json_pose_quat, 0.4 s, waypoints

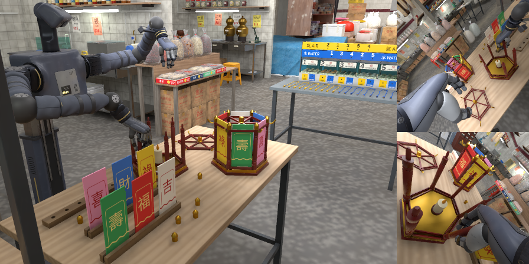R 541 -90 144, -1 -5 -100, 87 50 -3, 11, tips 15 28 124, 24 54 125, 6 54 126, -10 42 60, -22 40 54. L 448 338 413, 0 0 -100, -87 50 0, 40, tips 15 -19 125, 24 -75 126, 6 -74 125, -10 -40 66, -22 -39 59. Base. Camera 1222 -1136 652, -36 87 -34, 93 38 -1
{"right": {"position": [0.541, -0.090, 0.144], "rotation": [0.010, 0.500, 0.866, -0.023], "gripper": 0.011, "thumb": [0.015, 0.028, 0.124], "index": [0.024, 0.054, 0.125], "middle": [0.006, 0.054, 0.126], "ring": [-0.010, 0.042, 0.060], "little": [-0.022, 0.040, 0.054]}, "left": {"position": [0.448, 0.338, 0.413], "rotation": [0.002, 0.501, -0.865, 0.000], "gripper": 0.040, "thumb": [0.015, -0.019, 0.125], "index": [0.024, -0.075, 0.126], "middle": [0.006, -0.074, 0.125], "ring": [-0.010, -0.040, 0.066], "little": [-0.022, -0.039, 0.059]}, "base": [0.000, 0.000, 0.000]}

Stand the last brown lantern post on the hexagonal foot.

{"right": {"position": [0.541, -0.090, 0.134], "gripper": 0.000, "thumb": [0.015, 0.037, 0.123], "index": [0.023, 0.052, 0.124], "middle": [0.006, 0.049, 0.124], "ring": [-0.010, 0.043, 0.058], "little": [-0.022, 0.041, 0.053]}, "left": {"position": [0.448, 0.338, 0.412], "index": [0.024, -0.074, 0.126], "little": [-0.021, -0.039, 0.059]}, "base": [0.000, 0.000, -0.001]}
